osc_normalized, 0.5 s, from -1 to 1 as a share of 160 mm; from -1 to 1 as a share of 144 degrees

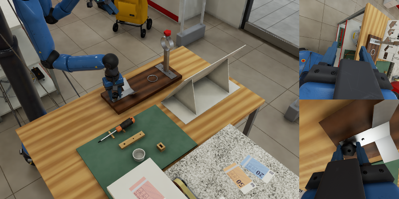R 359 -404 55, 0 0 -100, 100 7 0, 37. L 493 66 263, 54 -20 -82, 32 -85 42, 62. Base. Camera 195 -1421 1073, 23 66 -72, 94 -34 -1

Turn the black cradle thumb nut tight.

[-0.011, 0.007, -0.001, 0.000, -0.002, -0.427, 0.42, 0.000, 0.000, 0.000, 0.000, 0.000, 0.000, -0.32, 0.000, 0.000, 0.000]
